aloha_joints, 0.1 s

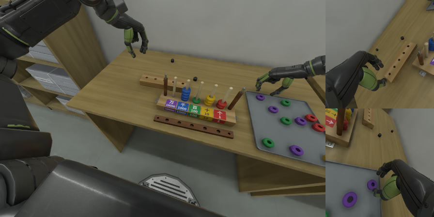R joints 83 39 -60 43 102 -86 -63, 615 -322 856, 0 2 -100, 42 91 1, 41, tips 15 19 124, 24 75 125, 7 75 125, -10 40 66, -21 39 60. L joints 112 59 -87 99 94 -73 17, 516 252 1001, 2 -2 -100, -91 42 -3, 32, tips 15 -23 124, 24 -70 125, 6 -71 126, -10 -40 66, -21 -40 59. Torso joints 263. Base. Camera 95 22 1225, 60 18 -78, 29 -96 0
[1.963, 1.035, -1.522, 1.720, 1.642, -1.271, 0.303, 0.33, 0.015, -0.023, 0.124, 0.024, -0.070, 0.125, 0.006, -0.071, 0.126, -0.010, -0.040, 0.066, -0.021, -0.040, 0.059, 1.440, 0.684, -1.054, 0.747, 1.776, -1.496, -1.103, 0.43, 0.015, 0.019, 0.124, 0.024, 0.075, 0.125, 0.007, 0.075, 0.125, -0.010, 0.040, 0.066, -0.021, 0.039, 0.060, 0.263, 0.000, 0.000, 0.000]

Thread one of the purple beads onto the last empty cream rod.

[1.963, 1.035, -1.522, 1.720, 1.642, -1.271, 0.303, 0.33, 0.015, -0.023, 0.124, 0.024, -0.071, 0.125, 0.006, -0.071, 0.126, -0.010, -0.040, 0.066, -0.021, -0.040, 0.059, 1.395, 0.693, -1.045, 0.765, 1.773, -1.467, -1.116, 0.43, 0.015, 0.019, 0.124, 0.024, 0.075, 0.125, 0.006, 0.075, 0.125, -0.010, 0.040, 0.066, -0.021, 0.039, 0.060, 0.263, 0.000, 0.000, 0.000]
